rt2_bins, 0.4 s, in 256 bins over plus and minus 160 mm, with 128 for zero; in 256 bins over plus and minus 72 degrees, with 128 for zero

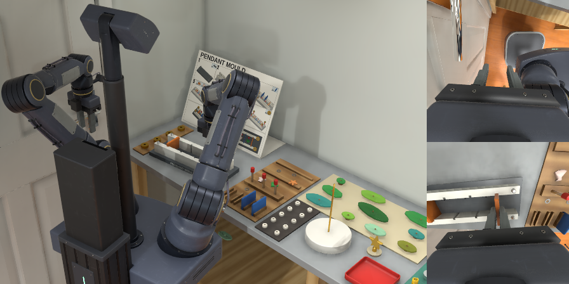R 455 14 83, 0 0 -100, -8 -100 0, 7. L 184 341 214, 0 0 -100, -9 -100 0, 41. Camera -1077 -991 1236, 71 47 -52, 55 -84 0

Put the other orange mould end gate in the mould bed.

0 128 128 120 128 128 128 255 128 128 128 128 128 128 161
